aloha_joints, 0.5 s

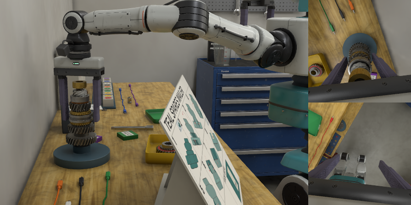R joints 136 22 -99 93 -47 97 -109, 368 -62 314, 0 0 -100, 0 -100 0, 128. L joints 28 110 -43 63 -69 86 100, 243 740 126, 0 0 -100, 66 76 0, 78. Torso joints 305. Base. Camera -787 1156 426, 82 -52 -23, -54 -84 1
[0.486, 1.912, -0.743, 1.104, -1.197, 1.508, 1.749, 0.61, 2.381, 0.376, -1.722, 1.621, -0.815, 1.695, -1.907, 1.00, 0.305, 0.000, 0.000, 0.000]

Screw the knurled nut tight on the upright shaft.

[0.407, 1.942, -0.553, 1.039, -1.221, 1.642, 2.023, 0.61, 2.379, 0.377, -1.723, 1.624, -0.816, 1.693, -1.906, 1.00, 0.306, 0.000, 0.000, 0.000]
